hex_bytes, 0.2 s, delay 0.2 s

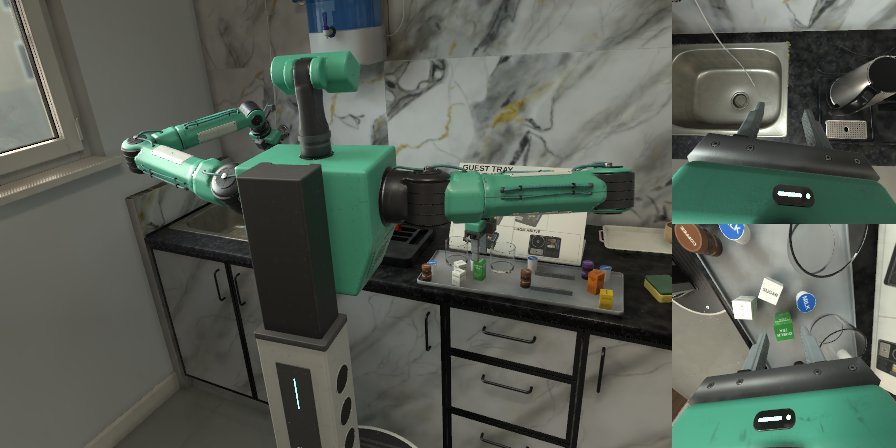R 362 714 1353, 1 100 0, 61 -1 79, 46. L -258 459 1777, 24 81 53, 79 15 -59, 56. Base. Camera 804, -4 39 92, 99 10 0

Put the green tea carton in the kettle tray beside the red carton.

8007FD8938008008009488008008008008008007CB800800800
